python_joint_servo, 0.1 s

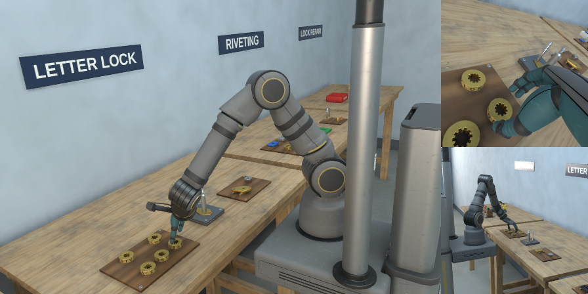R joints -34 25 13 117 -61 55 159, 420 196 51, 27 14 -95, 46 -89 0, 49, tips 13 9 105, 20 70 106, 5 71 105. Torso joints 567. Base. Camera -214 835 595, 55 -77 -32, -83 -56 -7
arm.servo_j([-0.601, 0.445, 0.219, 2.045, -1.064, 0.960, 2.779])
arm.gripper.move(0.049)
arm.move_thumb(0.013, 0.009, 0.105)
arm.move_index(0.020, 0.070, 0.106)
arm.move_middle(0.005, 0.071, 0.105)
torso.move(0.567)
base.move(0.000, 0.000, 0.000)

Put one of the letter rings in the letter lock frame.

arm.servo_j([-0.593, 0.463, 0.209, 2.039, -1.078, 0.946, 2.780])
arm.gripper.move(0.043)
arm.move_thumb(0.013, 0.011, 0.105)
arm.move_index(0.020, 0.069, 0.106)
arm.move_middle(0.005, 0.070, 0.105)
